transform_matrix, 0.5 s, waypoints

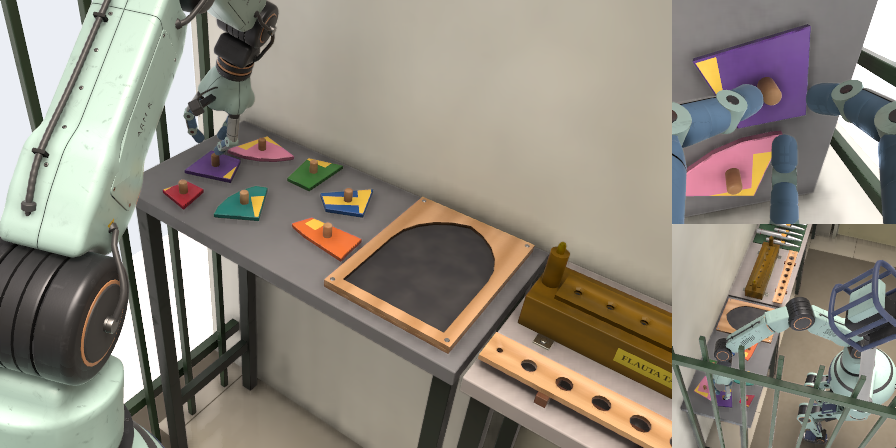R 492 322 66, -5 30 -95, 37 89 26, 33, tips 0 -23 147, 21 12 146, -21 13 146. Base. Camera -252 -459 678, 67 45 -60, 59 -80 6
matrix: -0.929 0.365 -0.052 0.492 0.334 0.893 0.301 0.322 0.157 0.262 -0.952 0.066; gripper: 0.033; thumb: 0.000 -0.023 0.147; index: 0.021 0.012 0.146; middle: -0.021 0.013 0.146
base: 0.000 0.000 0.000

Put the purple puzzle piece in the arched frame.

matrix: -0.929 0.366 -0.051 0.494 0.335 0.893 0.301 0.322 0.156 0.263 -0.952 0.032; gripper: 0.017; thumb: 0.000 -0.014 0.147; index: 0.014 0.008 0.146; middle: -0.015 0.009 0.146
